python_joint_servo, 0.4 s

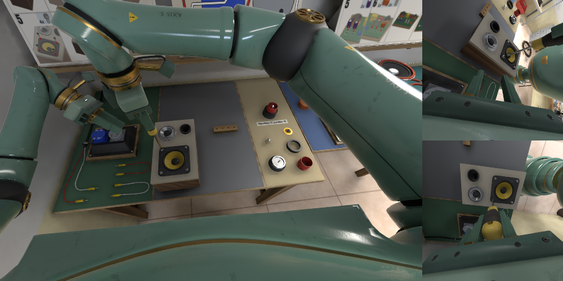R joints 96 -12 -85 78 -130 117 119, 388 136 280, 0 0 -100, -93 -37 0, 31. L joints 38 38 -14 82 150 -144 -164, 445 267 186, -25 -70 -67, -83 -20 52, 40. Torso joints 360. Base. Head -5 59. Camera 126 -6 598, 51 -4 -86, -9 -100 0
right.servo_j([1.681, -0.202, -1.477, 1.360, -2.263, 2.042, 2.072])
right.gripper.move(0.031)
left.servo_j([0.664, 0.657, -0.246, 1.439, 2.610, -2.514, -2.861])
left.gripper.move(0.040)
torso.move(0.360)
base.move(0.000, 0.000, 0.000)
head.move(-0.085, 1.036)

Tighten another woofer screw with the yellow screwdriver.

right.servo_j([1.762, -0.213, -1.560, 1.334, -2.109, 1.927, 1.139])
right.gripper.move(0.001)
left.servo_j([0.664, 0.660, -0.247, 1.443, 2.613, -2.513, -2.858])
torso.move(0.359)
